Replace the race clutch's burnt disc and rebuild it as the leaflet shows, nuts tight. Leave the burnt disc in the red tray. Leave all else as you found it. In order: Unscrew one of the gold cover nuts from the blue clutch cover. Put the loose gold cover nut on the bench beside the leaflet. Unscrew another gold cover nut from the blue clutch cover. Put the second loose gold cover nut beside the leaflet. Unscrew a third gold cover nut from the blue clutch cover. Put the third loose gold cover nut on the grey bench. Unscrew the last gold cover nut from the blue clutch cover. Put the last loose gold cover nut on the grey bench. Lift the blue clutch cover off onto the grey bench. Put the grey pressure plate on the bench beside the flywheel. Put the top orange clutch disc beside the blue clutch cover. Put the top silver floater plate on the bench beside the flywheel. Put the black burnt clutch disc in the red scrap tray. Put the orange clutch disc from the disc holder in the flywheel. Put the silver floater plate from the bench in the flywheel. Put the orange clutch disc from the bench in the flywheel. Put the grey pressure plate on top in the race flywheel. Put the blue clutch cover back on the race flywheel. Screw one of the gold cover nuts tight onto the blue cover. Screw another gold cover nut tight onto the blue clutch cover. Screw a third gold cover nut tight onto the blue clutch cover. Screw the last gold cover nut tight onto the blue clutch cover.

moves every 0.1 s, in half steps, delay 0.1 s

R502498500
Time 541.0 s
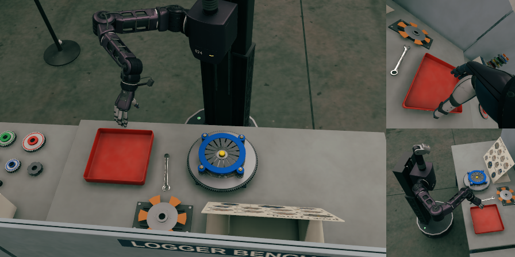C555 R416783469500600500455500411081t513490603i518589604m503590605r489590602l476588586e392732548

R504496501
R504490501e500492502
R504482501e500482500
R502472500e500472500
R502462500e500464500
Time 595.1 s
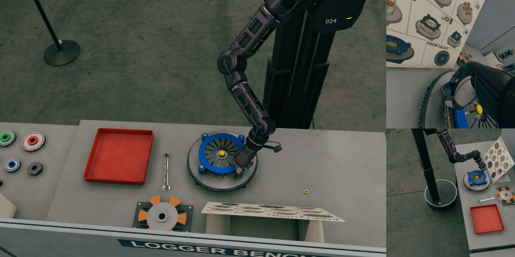C555 R525805415500600500422500437008t515525590i515554592m505536562r492534556l482533550e517738489

R484498487
R465498477i500501500
R457498495
R462498525e469478518
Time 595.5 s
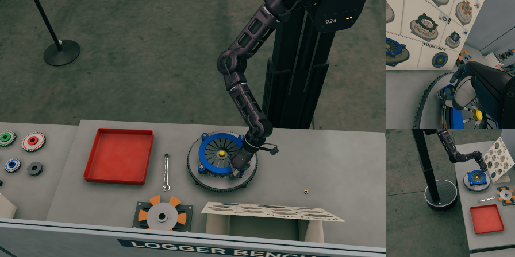C555 R521805412500600500422500437008t515525591i515555592m505536562r492534556l482533550e517738488

R490500547t498500500
R513500546t494502499
R537500512t495503499
R540500476t499501500
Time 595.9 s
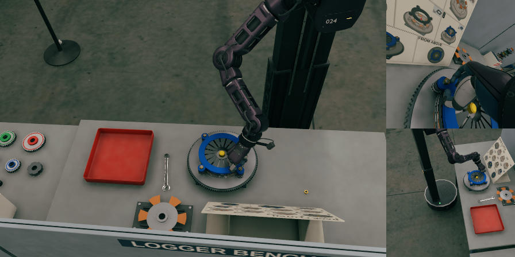C555 R520805419500600500422500437009t515524591i515555592m505536562r492534556l482533550e513735492

R517500455
R490500457i501497499
R465498492i500497499
R461498528
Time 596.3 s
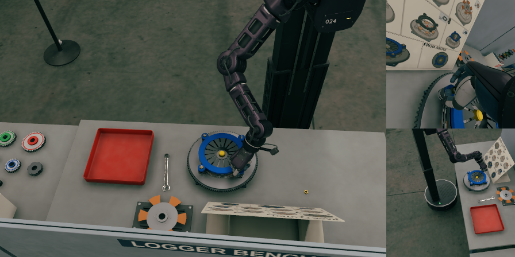C555 R520805412500600500422500437009t515524591i515555591m505536562r492534556l482533550e516737488

R486498548
R513500546t495502498
R538500511t497503498
R542500475t499501499
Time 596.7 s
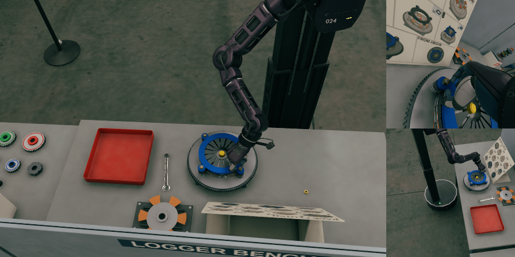C555 R521805419500600500422500437009t514524590i515554591m505536562r492534556l482533550e514737493

R514498454
R491500459e507494469
R465500492t500500501
R461498528
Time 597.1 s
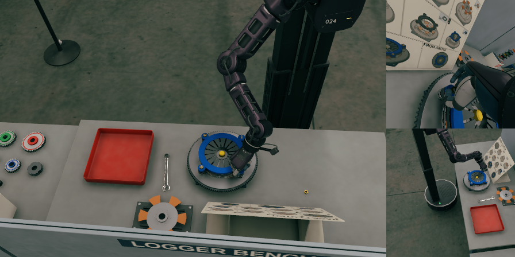C555 R521806412500600500422500437008t514525590i515555591m505536562r492534556l482533550e517738488

R486498548
R513498544t496503499
R538500509
R542500475
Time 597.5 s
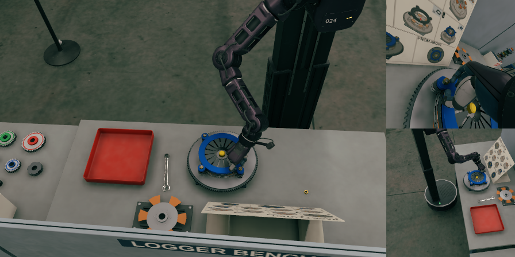C555 R521805419500600500422500437009t514524591i515554591m505536562r492534556l482533550e514736492

R517500455
R491498459
R465498492
R461498526
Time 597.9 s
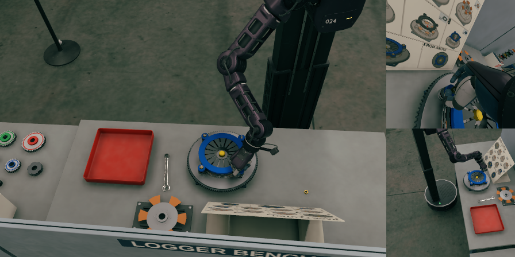C555 R521805412500600500422500437009t514524591i515555591m505536562r492534556l482533550e517738488

R486498546
R513500544
R538500511
R544500475
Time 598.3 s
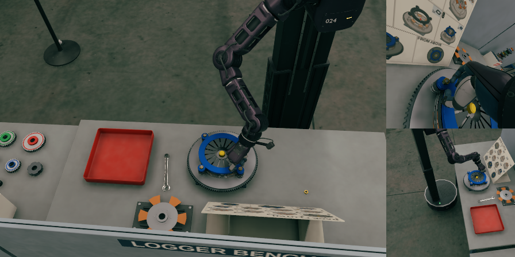C555 R521805419500600500422500437009t514524591i515554591m505536562r492534556l482533550e514737493

R516498453
R491500459e507494469
R463500493
R461498528
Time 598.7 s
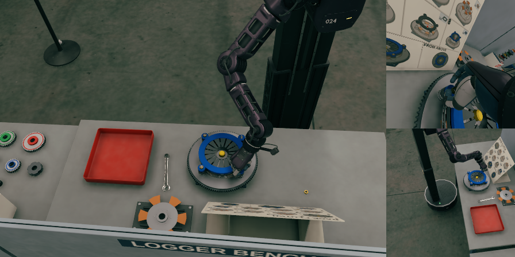C555 R520805412500600500422500437009t514524591i515555591m505536562r492534556l482533550e516737488

R486498548
R513498544
R540500508
R544500475
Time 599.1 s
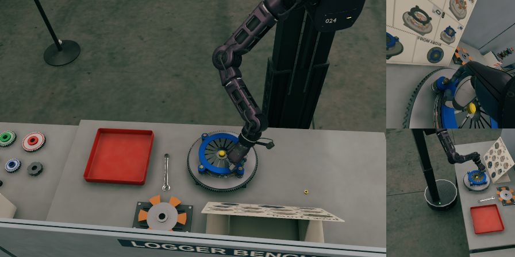C555 R520805419500600500422500437009t514524591i515554591m505536562r492534556l482533550e513735492

R517500455
R487500460
R461498494i500498500
R459498528
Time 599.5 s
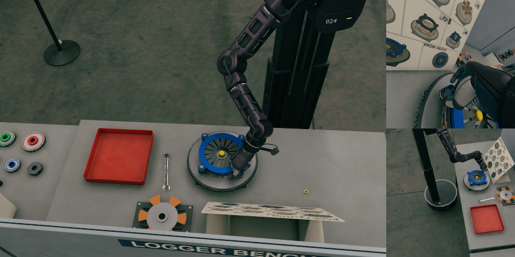C555 R521805412500600500422500437008t514524591i515555591m505536562r492534556l482533550e517738488

R488498547
R514498542
R541500506
R543500473
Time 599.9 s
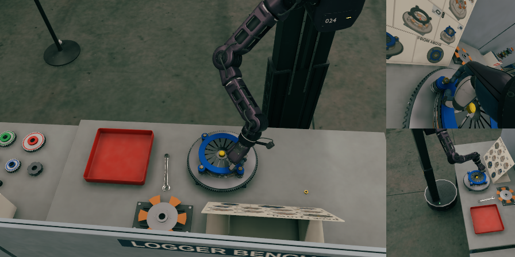C555 R521805419500600500422500437008t514524591i515554592m505536562r492534556l482533550e514737493

R515498456e520506462
R488500462
R461498493
R461498526
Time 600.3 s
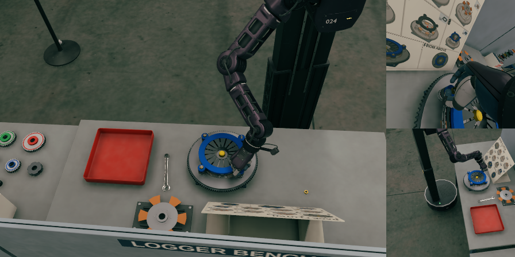C555 R521805412500600500422500437008t514524591i514555592m505536562r492534556l482533550e517737488

R486498531
R510498515
R521500498
hold
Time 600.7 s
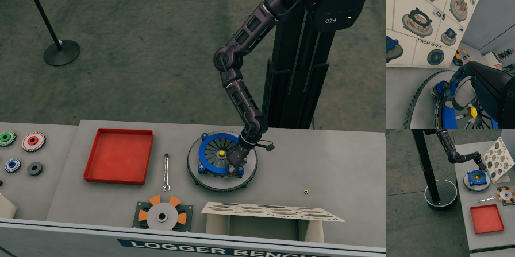C555 R519805416500600500422500437009t514524591i514554592m505536562r492534556l482533550e514736490

hold
hold
hold
hold
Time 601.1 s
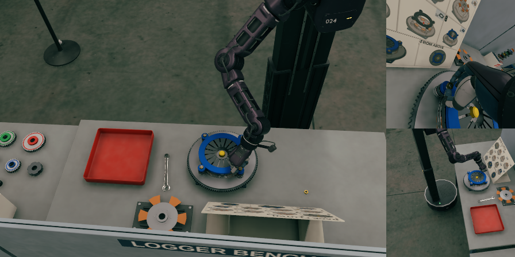C555 R520805416500600500422500437008t514524591i514554592m505536562r492534556l482533550e515736490

hold
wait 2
R504498500
hold
hold
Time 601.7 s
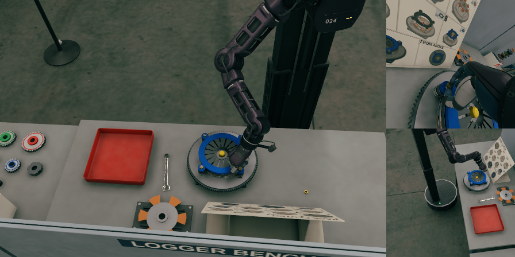C555 R520805416500600500422500437008t514524591i514554592m505536562r492534556l482533550e515736490

hold
Rt501504500i501495500
hold
Ri501495500
Rt500499499i500498499
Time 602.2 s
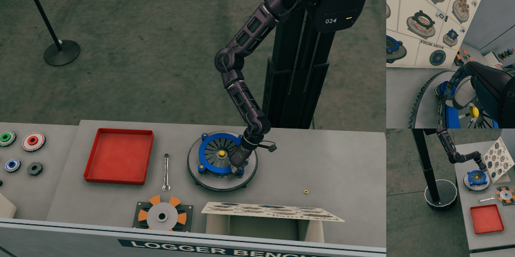C555 R521805416500600500422500437005t515527591i515551592m505536562r492534556l482533550e515736490

R502500499t500503498i500495497m500500499r500500499l500500499
Rt500507496i501492495m500500497r500500497l500500498
Rt501509496i502492495l501500498
Rt501509496i501491496m500500497l501500498
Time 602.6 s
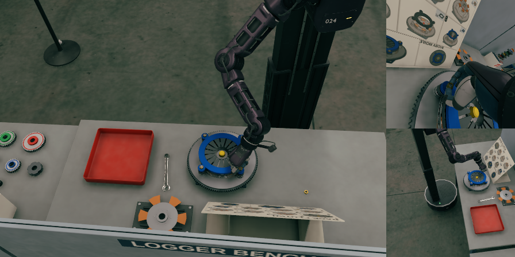C555 R520805416500600500422500437003t514527590i515549591m505536560r492534554l482533549e515736490

Ri501492497m500500497r499500498l501500498
Rr499500498
Rt501505499i501495498m500500497r500500498l500500498
Rt501502500i501497499r500500498l500500498
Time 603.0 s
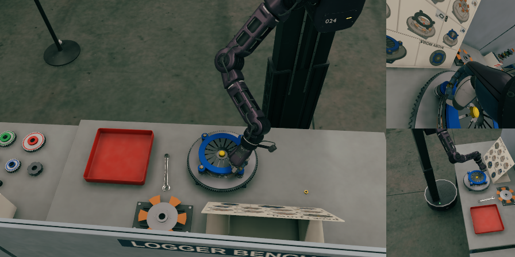C555 R521805416500600500422500437002t514528589i515549591m505536557r492534552l483533547e515736490

R503498501m500500498r500500498
R503496501m500501498r500501498l500501498
Rt500503498
R502496499
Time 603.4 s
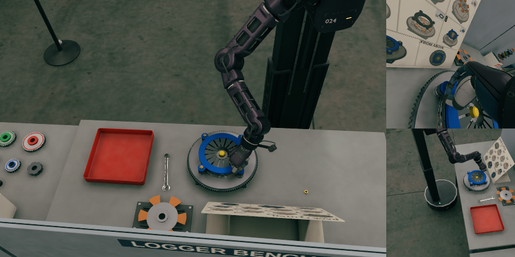C555 R521805416500600500422500437003t515527590i516549592m505537554r492534549l482534545e515736490

R503494501
hold
R503494501t500504499i500495498r500501499
R502492499
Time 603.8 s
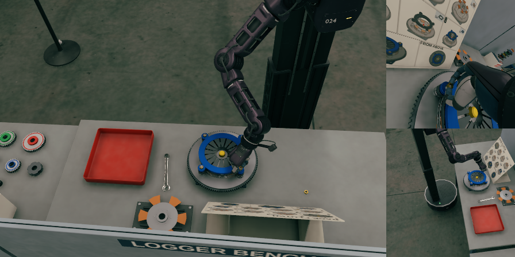C555 R521804416500600500422500437003t514527590i516549592m505537554r492535549l482534544e515736490

R502488499
R503486501
R503480501
R503476501
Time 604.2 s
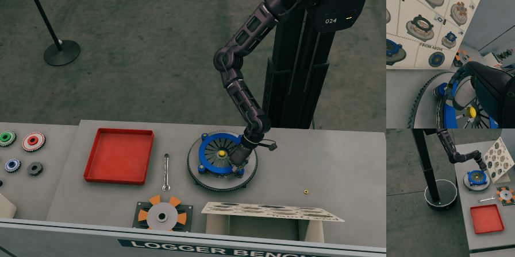C555 R521802415500600500422500437003t514527590i515549592m505537554r492535548l482534544e514735490

R503480501
hold
hold
hold
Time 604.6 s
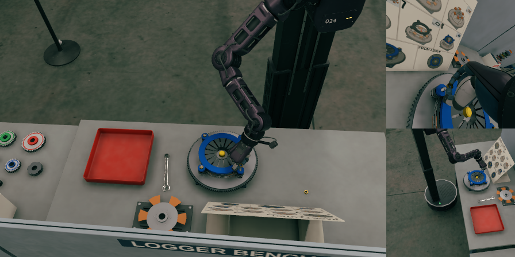C555 R521799416500600500422500437003t514527590i515549592m505537554r492535548l482534544e513734490

R503490501
R505480502500498500500
R520484501500488500500
R538496498500476500500
